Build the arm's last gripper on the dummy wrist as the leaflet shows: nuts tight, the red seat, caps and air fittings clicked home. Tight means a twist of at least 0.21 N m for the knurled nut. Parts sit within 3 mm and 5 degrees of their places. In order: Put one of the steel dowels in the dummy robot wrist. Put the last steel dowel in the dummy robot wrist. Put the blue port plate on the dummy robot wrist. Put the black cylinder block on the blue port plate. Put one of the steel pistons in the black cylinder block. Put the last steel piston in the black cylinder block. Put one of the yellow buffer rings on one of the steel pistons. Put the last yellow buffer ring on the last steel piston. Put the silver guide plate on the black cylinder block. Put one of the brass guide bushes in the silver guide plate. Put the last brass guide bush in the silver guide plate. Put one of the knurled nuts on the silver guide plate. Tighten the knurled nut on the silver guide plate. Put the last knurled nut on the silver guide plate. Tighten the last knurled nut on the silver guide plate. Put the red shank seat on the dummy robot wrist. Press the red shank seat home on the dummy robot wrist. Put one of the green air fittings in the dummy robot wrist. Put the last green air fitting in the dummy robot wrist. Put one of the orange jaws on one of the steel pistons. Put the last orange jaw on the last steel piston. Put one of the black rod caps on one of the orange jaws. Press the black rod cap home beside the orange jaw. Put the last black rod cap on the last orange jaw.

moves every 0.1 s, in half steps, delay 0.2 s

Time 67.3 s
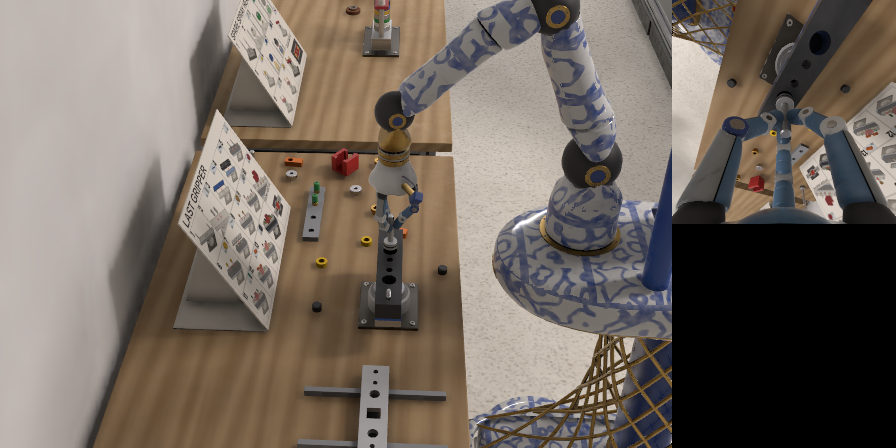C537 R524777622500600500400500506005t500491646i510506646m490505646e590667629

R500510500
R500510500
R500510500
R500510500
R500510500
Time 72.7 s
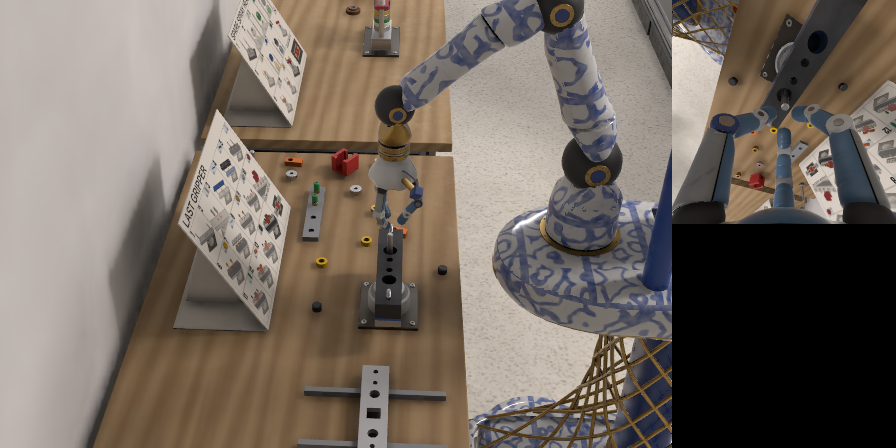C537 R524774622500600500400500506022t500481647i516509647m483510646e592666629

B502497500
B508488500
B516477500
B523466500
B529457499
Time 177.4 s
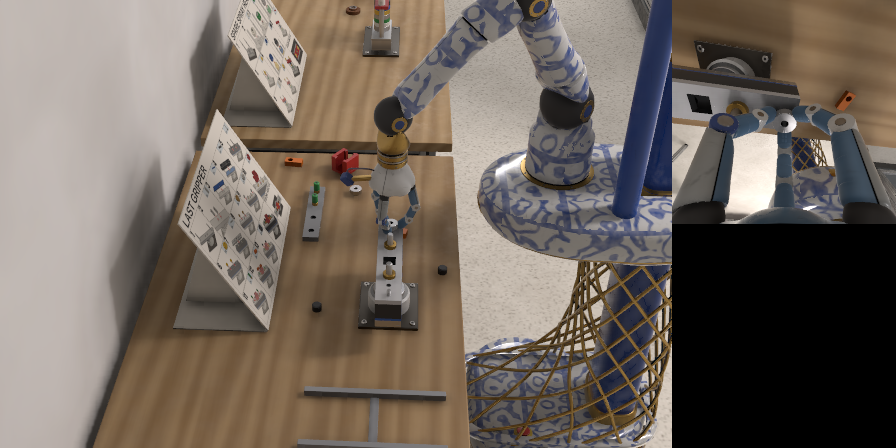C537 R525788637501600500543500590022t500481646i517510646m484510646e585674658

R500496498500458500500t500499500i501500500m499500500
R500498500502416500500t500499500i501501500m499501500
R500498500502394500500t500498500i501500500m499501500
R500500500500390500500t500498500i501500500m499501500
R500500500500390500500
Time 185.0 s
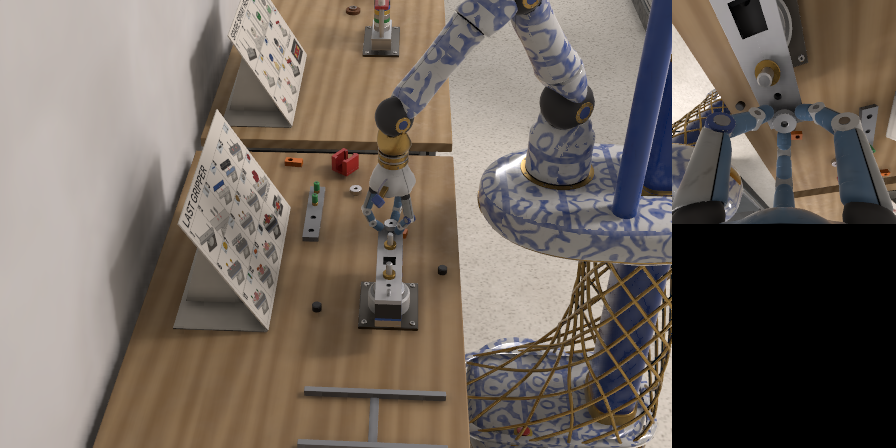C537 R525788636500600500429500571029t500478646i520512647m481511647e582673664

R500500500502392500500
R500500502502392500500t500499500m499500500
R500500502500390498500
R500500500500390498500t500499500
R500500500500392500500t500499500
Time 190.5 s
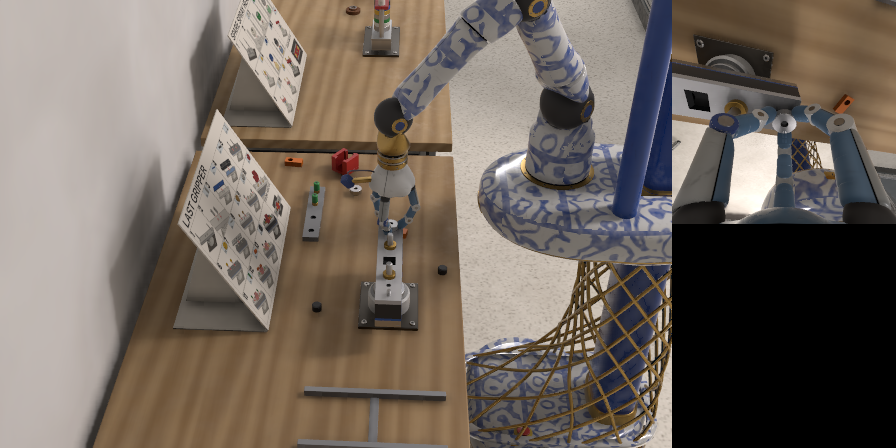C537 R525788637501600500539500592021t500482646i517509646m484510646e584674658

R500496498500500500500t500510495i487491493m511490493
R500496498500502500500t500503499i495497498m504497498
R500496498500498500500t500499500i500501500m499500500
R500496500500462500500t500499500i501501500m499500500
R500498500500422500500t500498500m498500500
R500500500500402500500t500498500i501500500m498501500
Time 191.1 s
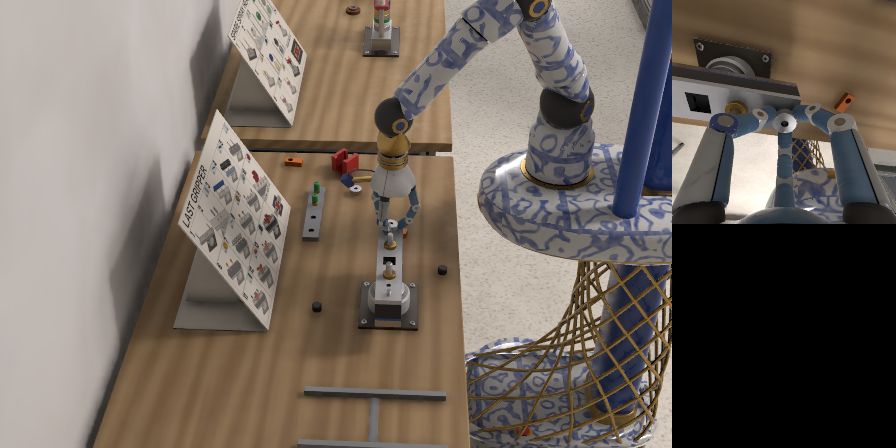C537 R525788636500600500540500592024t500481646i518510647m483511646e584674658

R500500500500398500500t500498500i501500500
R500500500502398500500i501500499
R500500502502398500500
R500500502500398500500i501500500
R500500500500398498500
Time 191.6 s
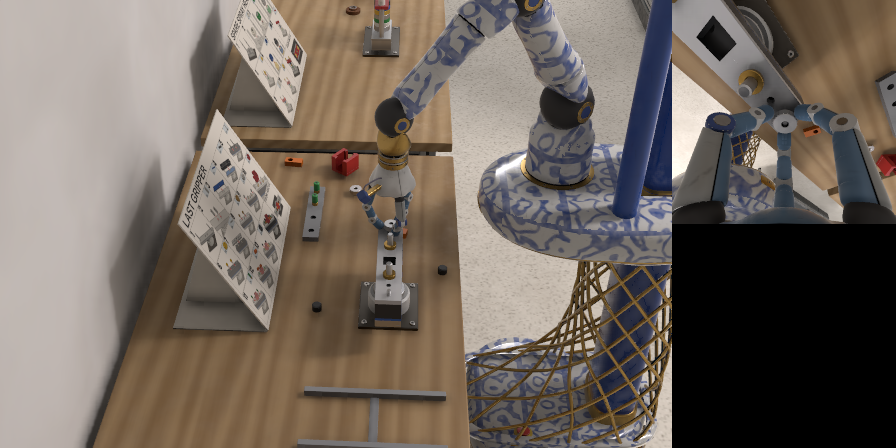C537 R525788636500600500458500591029t500478646i519511647m480512646e582673662

R502500500500398498500t500499500
R500500500500406500500m499500500
R500498500500442500500t500499500i500501500
R500498500500478500500t500499500
R500500500
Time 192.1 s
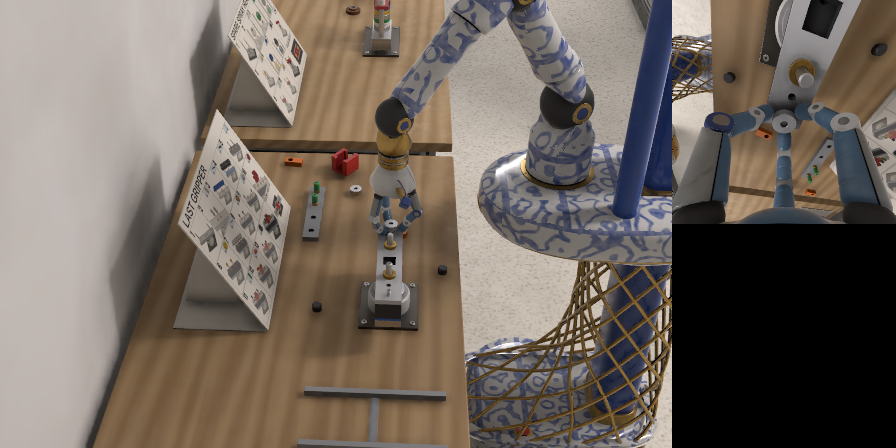C537 R525788636500600500402500521030t500477646i520511647m480512646e580673667

hold
Rt500502500i497498500m502499500
Rt500504500i495497500m504498500
Rt500504500
Rt500504500i495497499m504498500
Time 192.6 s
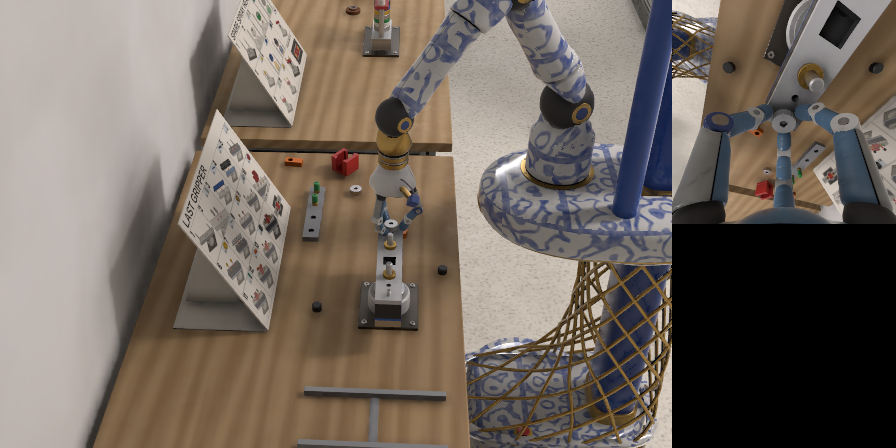C537 R525788636500600500401500511029t500477646i519511647m480511646e580673668

Rt500504499i494496497m505497498
Rt500513494i483490490m517490491
Rt500521488i473484481m527484482
Rt500523487i471483479m529483480
R502498500500504500500m528483480
R502498500500522500500
R500498500500540500500
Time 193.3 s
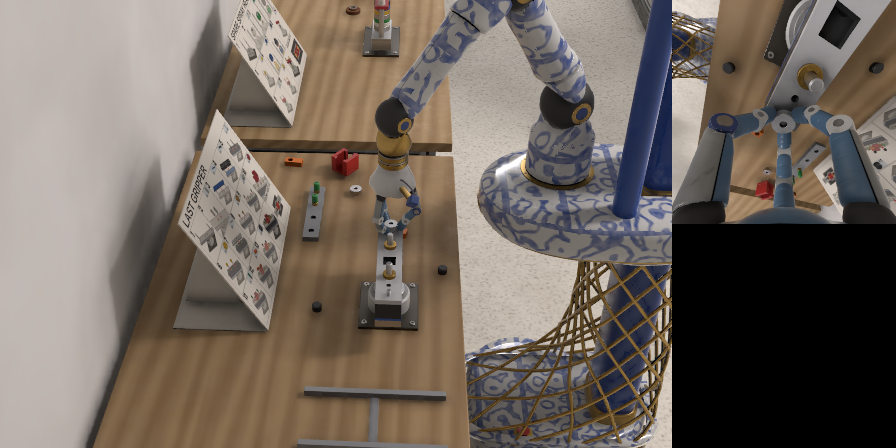C537 R525788636500600500401500512021t500481646i515510646m483510646e579673668

R500498500500548500500
R500498500500550500500
R500498500500552500500
R500498500500552500500i470487480m525481481
R500498498500550500500
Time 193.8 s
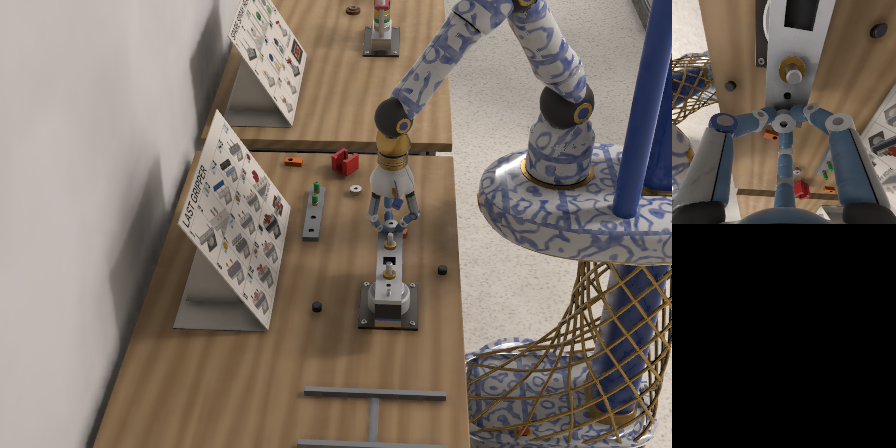C537 R525788637500600501412500548021t500482646i517507646m485511646e580673666

R500498498500550500500
R500498500500552502500i469489480m524479481
R500498500500552502500
R500498500500552500500
R500498498500552500500i468490480m523477481
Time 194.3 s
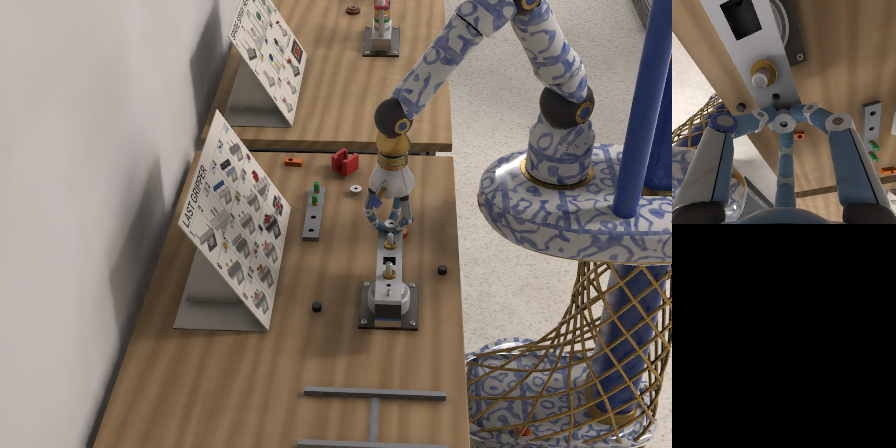C537 R525788637500600501444499583021t500482645i517507646m486512646e581673663

R500498498500552500500
R502496500498548500500
R502496500500538500500i467492479m522475480
R500498500500526500500
R500498500500520500500i466494479m520473480
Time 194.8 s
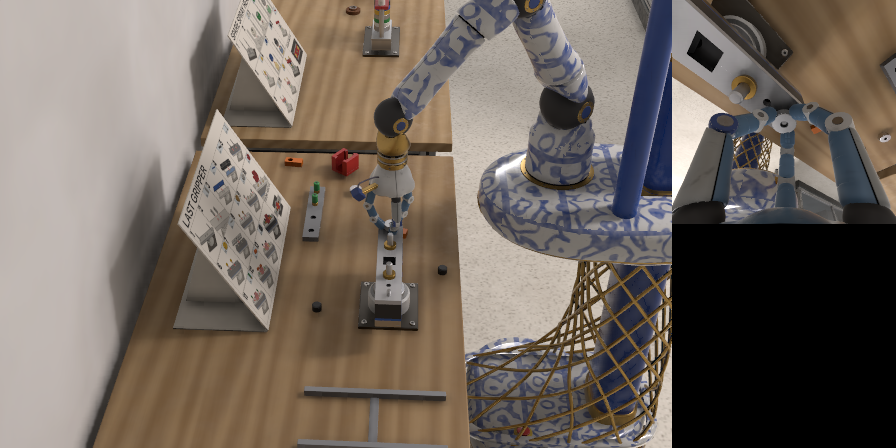C537 R525788637501600500486500599021t500482645i517505646m487513645e583673661

R502496500500518500500
R504496499500516500500i468496481m520471480
R504498499500516500500i468498481m520470479
R504498499500518500500
R504496499500518500500t501521488i468500482m519468479
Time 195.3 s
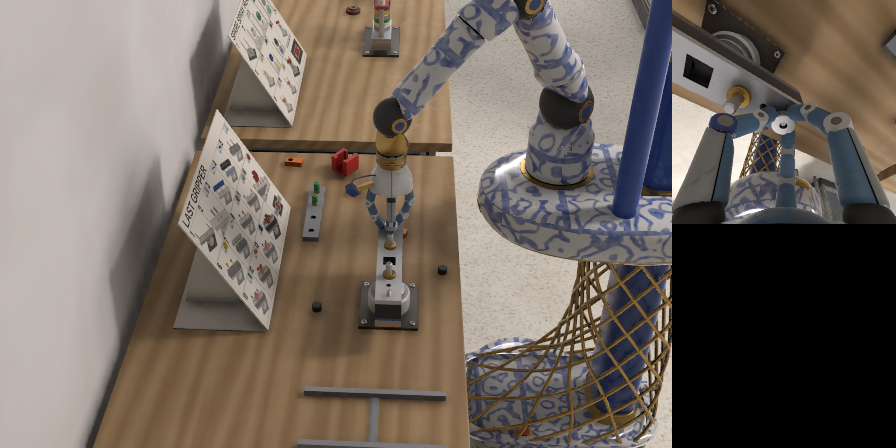C537 R525788637500600500503500600020t500482645i516504645m486515646e583674660

R502500500500494500500
hold
R502498499t501521488i468501482m519467478
hold
Rt501521488i469501483m519466478
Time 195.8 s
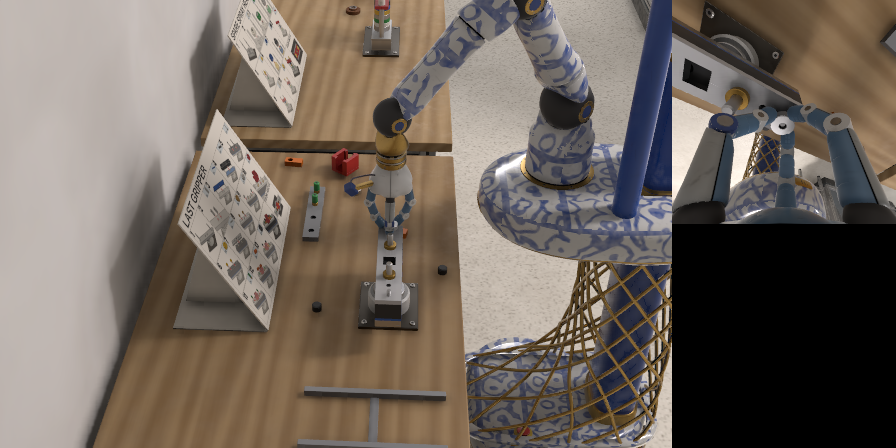C537 R524788637500600500505500600020t500482645i514505645m485514646e583674660

R502500500
Rt501521488i469502483
hold
hold
Rt501514493i479499490m519479486
R504498499t500503498i495500498m504494498
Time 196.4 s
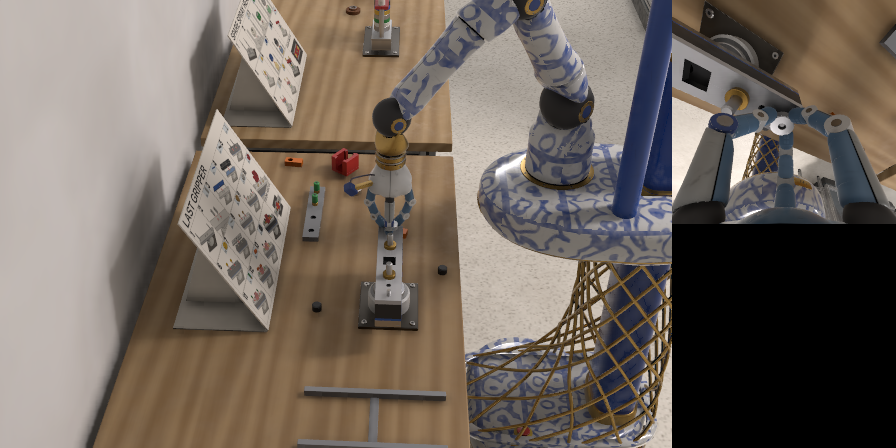C537 R524788637500600500505500600020t500482645i513508645m484513646e583674660

Rt500500499i504497501m499501500
Rt500500499i504498500m498501500
Rt500499500i503498500m497500500
Ri502498500m498500500
Ri502497500
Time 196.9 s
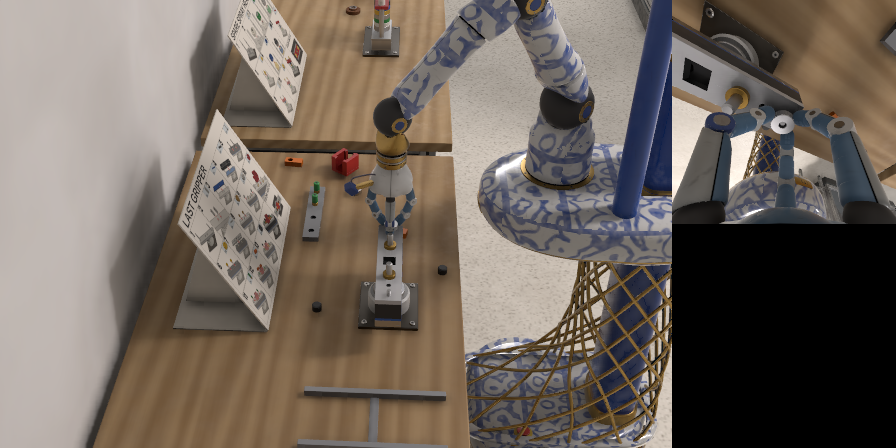C537 R525788637500600500506500600025t500479645i513513646m483515646e583674660

Ri502496499
Ri502495499
Rt500501500i502495499
Ri501496499
hold
Ri499498500
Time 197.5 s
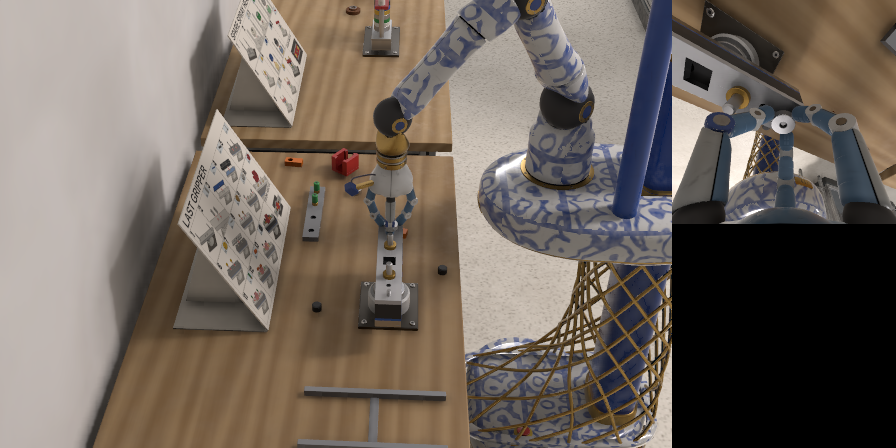C537 R525788637500600500506500600027t500479645i517509645m482515646e583674660

R500494500t500496500i503502500m497501500
R500474500t500489501i511508501m491503500
R500458508500490500500t500488501i512509501m491503500
R494460533500464500500i508507501m493502500
R488474557500442500500m496500500
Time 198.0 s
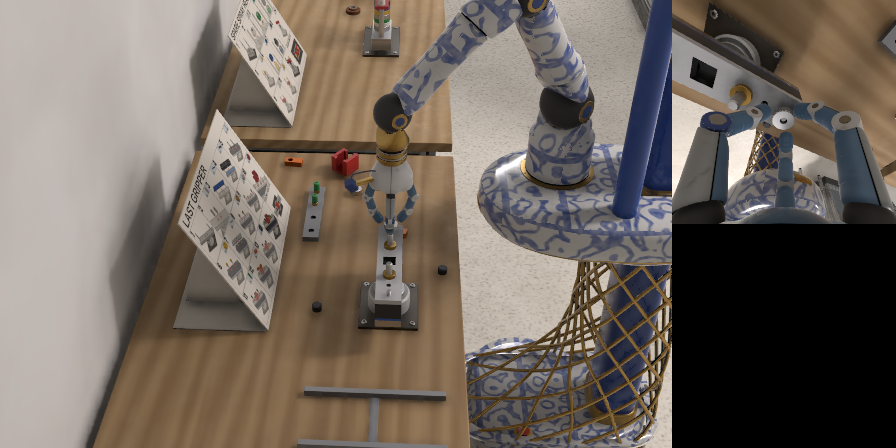C537 R525785637500600500505500600039t500472646i523511646m477516646e584673661

R484498572500432500500
R484520579502428500500i500501500
R483530582502428499500
R482534580500428498500
R482536578500428500500
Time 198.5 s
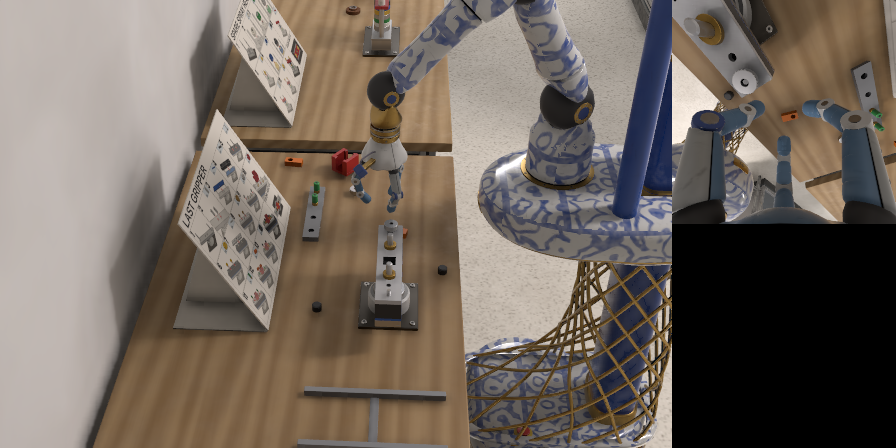C537 R522782651500600500457500590050t500467647i529516646m471517646e584670669

R484534579502428500500
R484534579502428500500
R482534578500430500500
R484536579500428500500
R484534579500428500500
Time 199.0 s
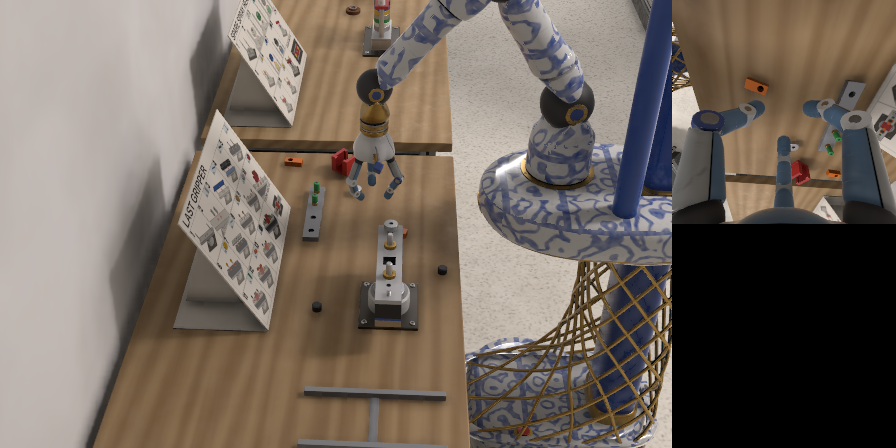C537 R517793674501600500408501538050t500467647i528516646m471517646e576673678

R484534579502428500500
R482534578501428502500
R484536579500428500500
R484534579500430500500
R486532571502436500500
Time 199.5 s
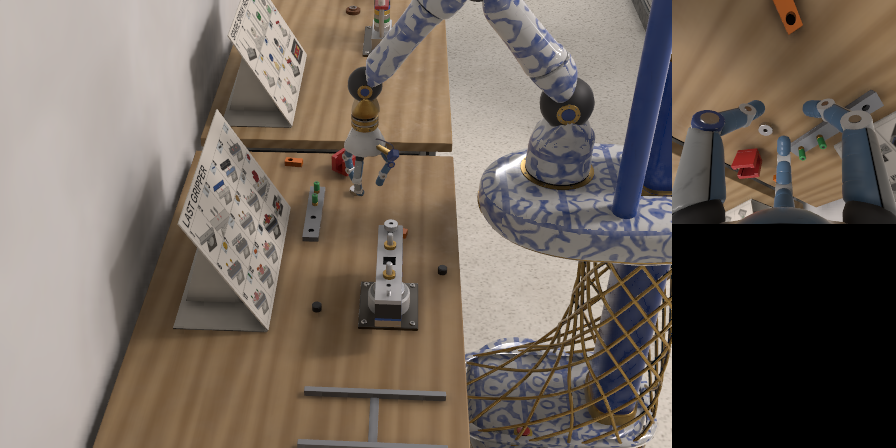C537 R512802695500600500404500472050t500467647i528516646m471517646e568678692

R487526561501444502500
R491520545500458500500
R494514532500472500500
hold
R501500502502496500500
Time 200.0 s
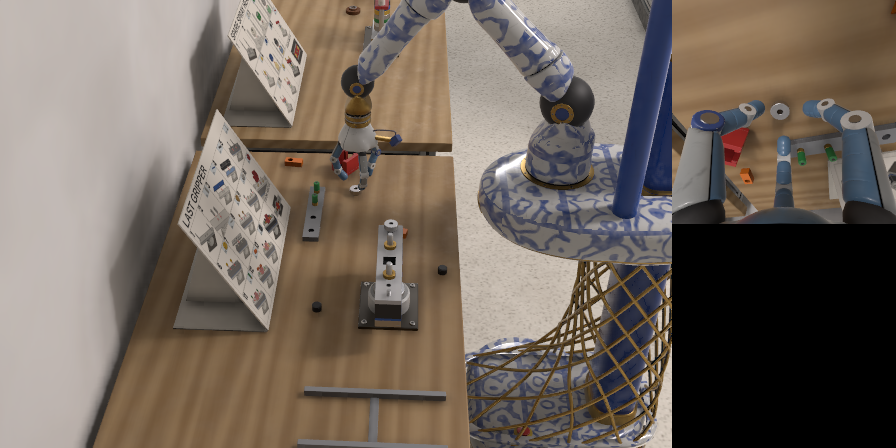C537 R509809711501600499429500430050t500467647i528516646m471517646e563685706

hold
R500500500
hold
hold
R498508501t500501500
R496516501t500505500i497498500m504498500
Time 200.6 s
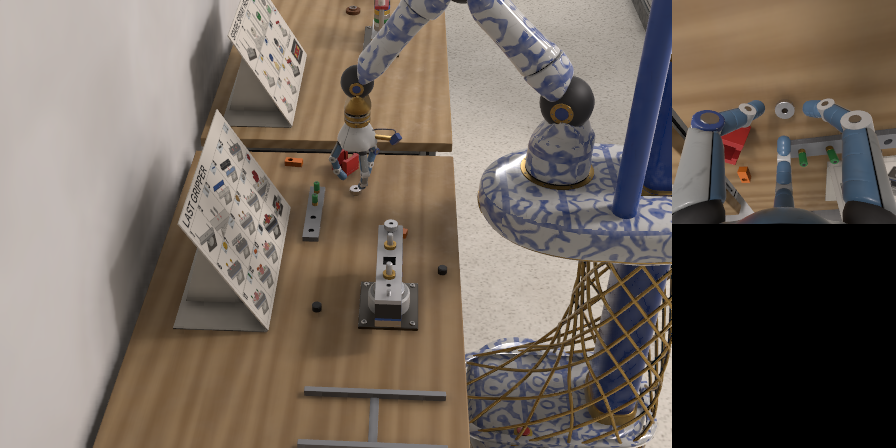C537 R508810712500600500432500427050t500467647i528516646m471517646e562686707

R496524501
R496528501500500502500t500505500i497498500
R498526501t500505500i497498500m504498500
R500520502t500505500i497498500
R500514500t500505500i497498500m503498500
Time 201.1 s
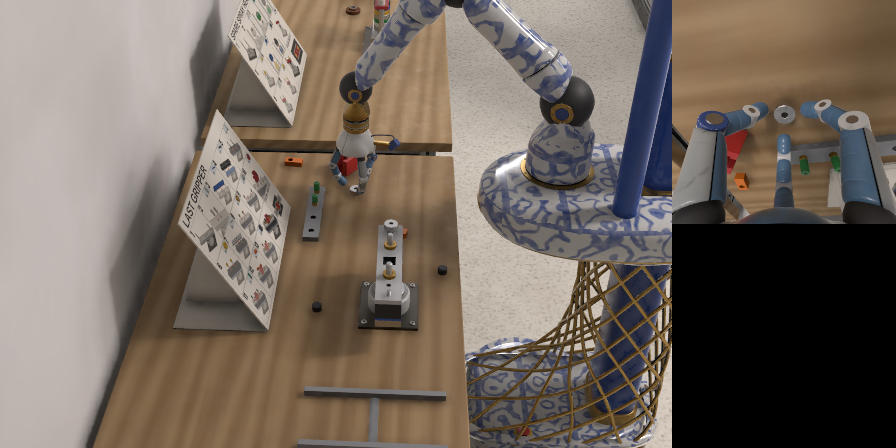C537 R507815713500600500432500427042t500472647i526515646m474515646e560689708

R500508500t500505500i497498500m503498500
R500504500t500505500i497498500m503498500
Rt500505500i497498500m504498500
Rt500505500i496498500m504498500
Rt500499500m504498500
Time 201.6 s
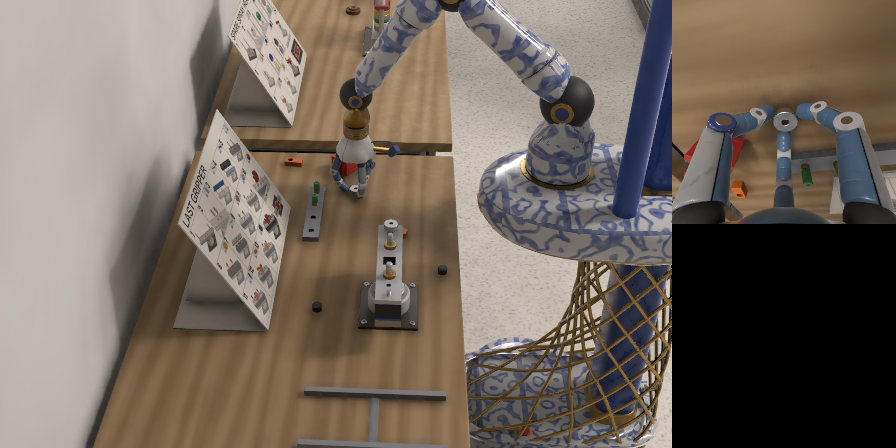C537 R507818713500600500432500427030t500480647i522512646m479512646e558691709

Ri501501500m504498500
Rt500505498i496498498m503498498
Rt500513495i487493494m512493494
Rt500513495i485492493m513493493
R500496500t500513494i483490491m516490491
R500478500
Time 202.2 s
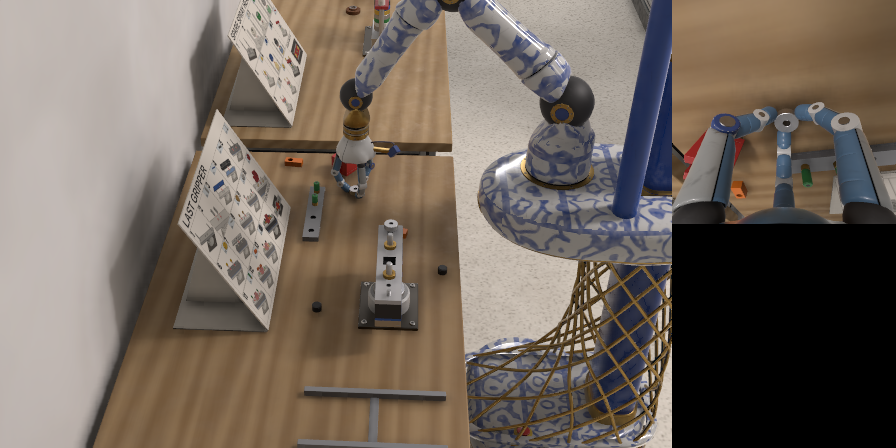C537 R507818713500600500432500427023t500483646i519511646m483510646e558691708

R500458498500498500500
R502438490500484500500m516491491
R503426478500468500500
R507428450500452500500t500513493i482490491m517490490
R509436424500440498500t500515492i480489489m519489488
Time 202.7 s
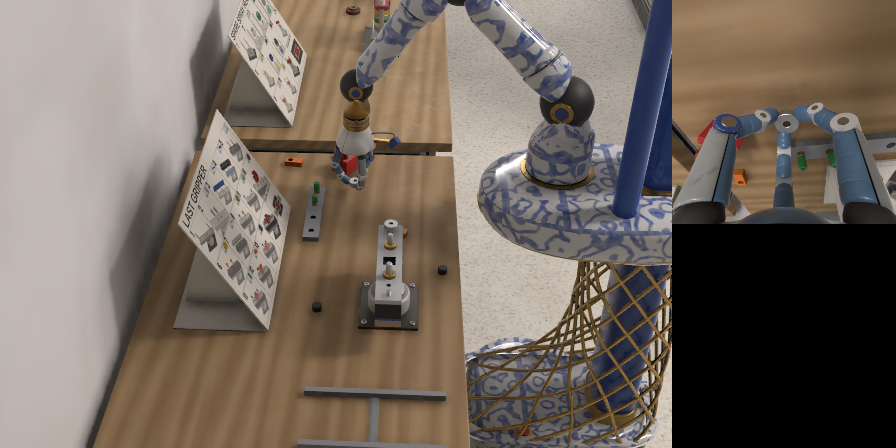C537 R507812712499600500433500426022t500484646i519511646m483510646e562686708

R510450405499436498500t500517491i477488487m521488487
R511462400499436498500t500518491i476488486m522487486
R512468398500436498500
R511472393500436500500
R511472393498436500500
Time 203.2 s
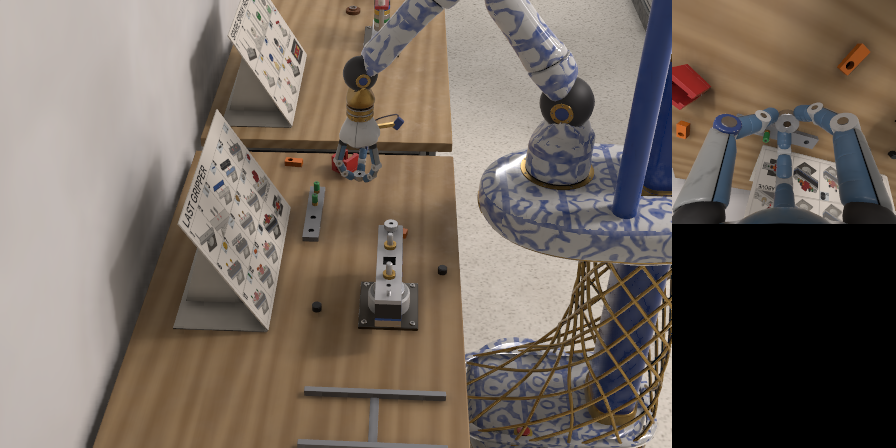C537 R510795692500600500482500402021t500485646i519511646m484510645e571678701

R510472395498436500500t500515493i479490489m520489489
R512472396498436500500t500516491i477489487m522488487
R513472394500436500500t500515492i479490489m520489489
R513472394500436498500t500516491i477488487m522488487
R510472395500438498500t500517491i476487486m523487486
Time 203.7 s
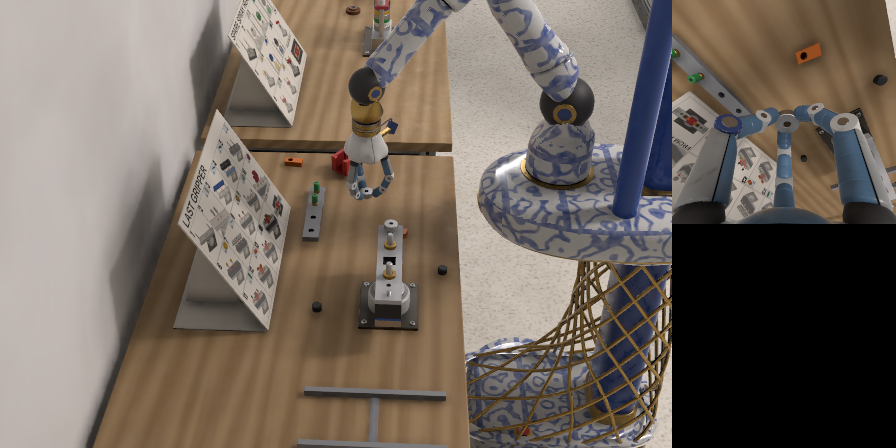C537 R513787664500600500541500409021t500485646i518511646m483510646e572676694

R510474395498438500500
R513474394498436500500
R513472394500436500500
R512472396500436500500
R512472396498436500500
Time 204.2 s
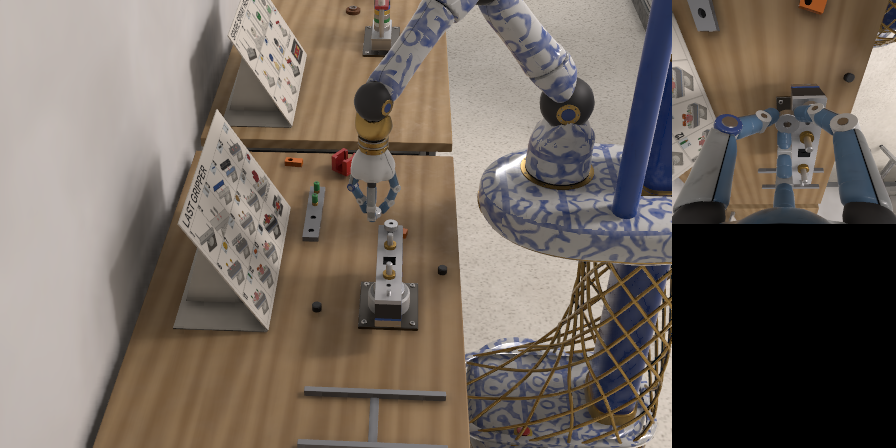C537 R516781638500600500582500443021t500485646i518511646m483510646e567678686

R512472396498436500500
R511474393500436500500
R511476393500438500500i476488486m524488486
R512484396498440501500
R512496404498442501500
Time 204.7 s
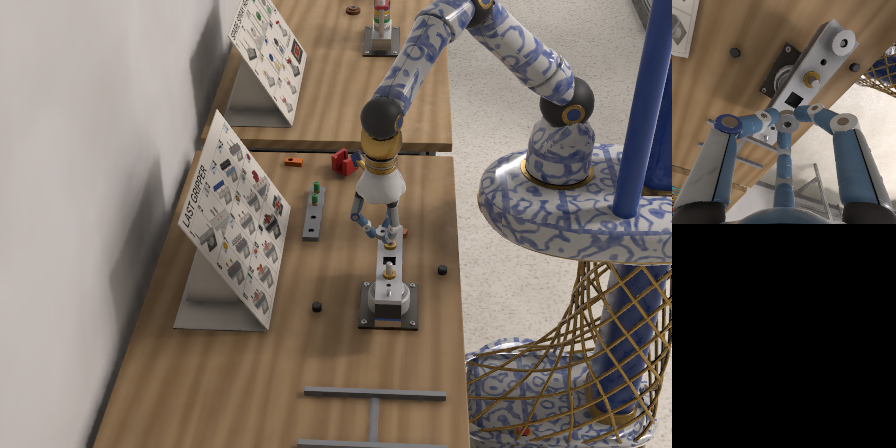C537 R519772607501600501600499506021t500485646i518511646m483510646e560686673

R510518428500452502500
R505538456500466500500
R501542480498482500500
R500534494498494501500
R500518502
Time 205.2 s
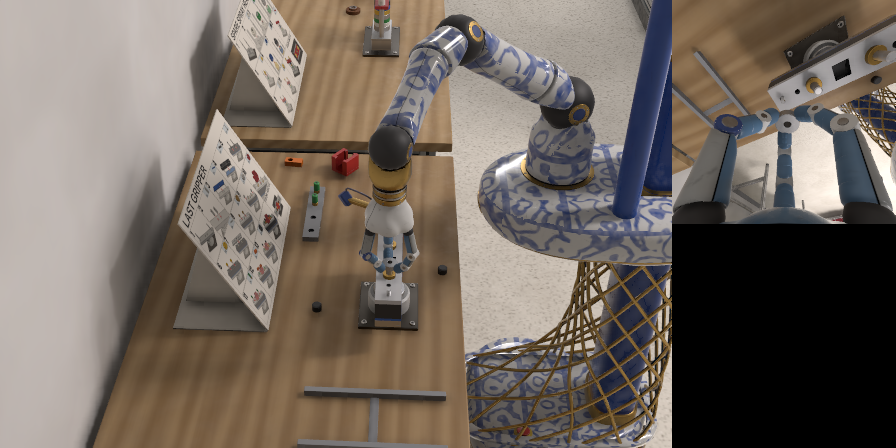C537 R522774586501600501586499550021t500485646i518511646m484510646e555697658

Rt500514493i478491489m521490489
Rt499511494i482493491m517492491
hold
hold
R500502500t499511495
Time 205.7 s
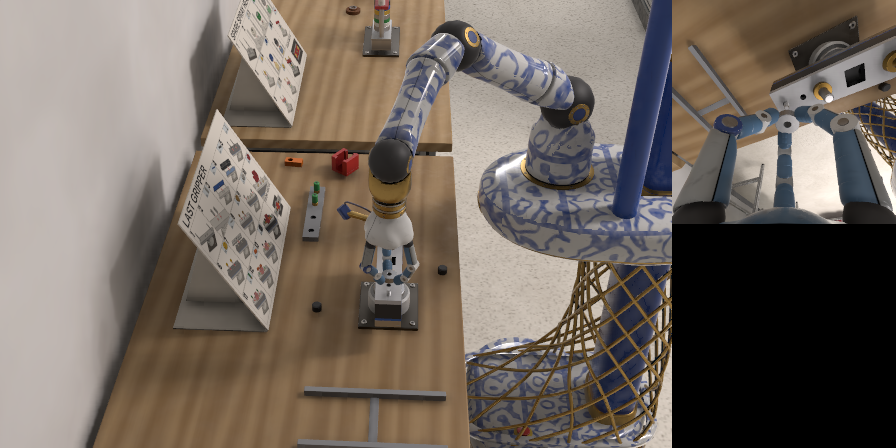C537 R522779585500600500585500553021t500485646i518512646m483511646e554699658

R500506500
R500510500
R500510502500500498500
R501510502
R500510500
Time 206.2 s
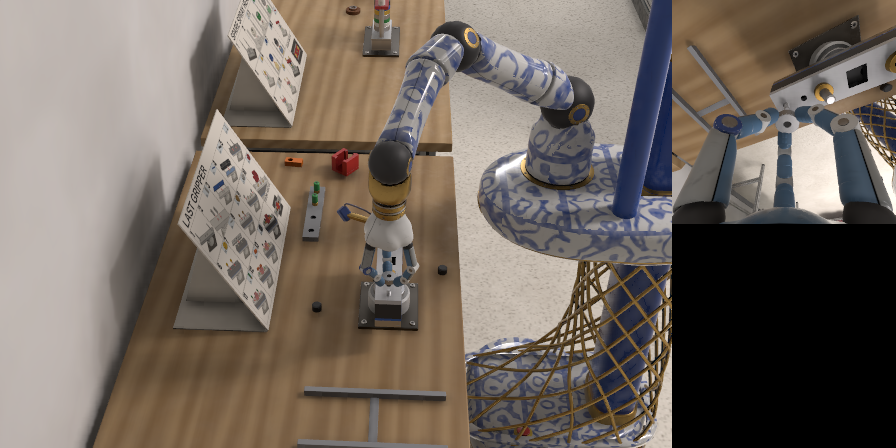C537 R521780585500600500585500553022t500485646i518512646m483511646e554699658

R500510500
R500510502
R501512502t499512495m518493491
R502512500
R500510500
